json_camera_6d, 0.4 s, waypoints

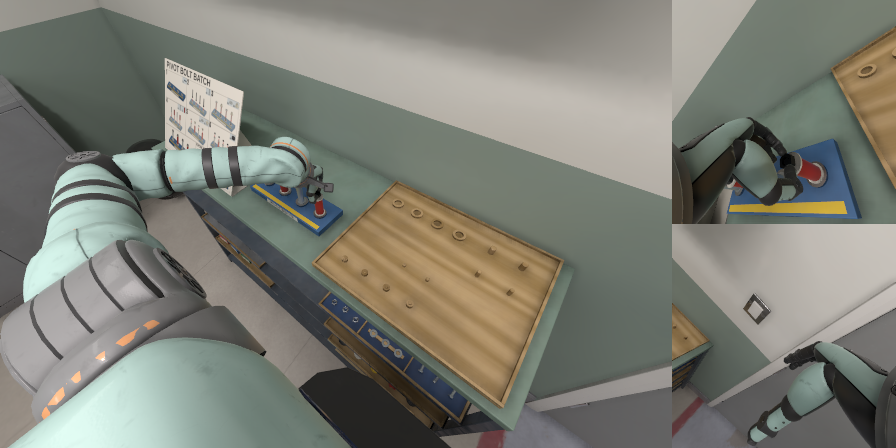R 509 47 20, 5 63 77, 64 -61 46, 81, tips 13 -10 103, 18 89 104, 3 90 105. L -48 -73 695, 6 64 77, -21 76 -61, 8, tips 15 -24 90, 15 -51 91, 5 -36 62. Base. Head 40 47. Camera 581, -6 -63 -77
{"right": {"position": [0.509, 0.047, 0.020], "rotation": [-0.763, -0.473, 0.440, 0.644, -0.615, 0.456], "gripper": 0.081, "thumb": [0.013, -0.010, 0.103], "index": [0.018, 0.089, 0.104], "middle": [0.003, 0.090, 0.105]}, "left": {"position": [-0.048, -0.073, 0.695], "rotation": [0.976, 0.125, -0.178, -0.209, 0.762, -0.613], "gripper": 0.008, "thumb": [0.015, -0.024, 0.090], "index": [0.015, -0.051, 0.091], "middle": [0.005, -0.036, 0.062]}, "base": [0.000, 0.000, 0.000], "head": [0.702, 0.819]}

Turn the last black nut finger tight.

{"right": {"position": [0.509, 0.047, 0.020], "rotation": [-0.763, -0.472, 0.441, 0.644, -0.615, 0.456], "gripper": 0.081, "thumb": [0.013, -0.010, 0.103], "index": [0.018, 0.089, 0.104], "middle": [0.003, 0.090, 0.105]}, "left": {"position": [-0.047, -0.072, 0.696], "rotation": [0.868, 0.349, -0.352, -0.493, 0.688, -0.533], "gripper": 0.000, "thumb": [0.016, -0.032, 0.088], "index": [0.016, -0.045, 0.089], "middle": [0.005, -0.036, 0.057]}, "base": [0.000, 0.000, 0.000], "head": [0.701, 0.819]}
